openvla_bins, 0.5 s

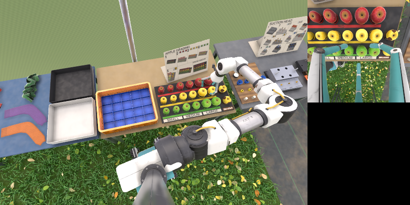R 422 -114 1137, 1 35 94, 94 31 -12, 83, tips 0 -48 200, 42 24 200, -42 24 199. Base. Camera 1253, -1 -36 -93

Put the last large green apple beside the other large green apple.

127 128 128 128 128 128 121 128 128 128 128 128 128 128 128 128 128 128 128
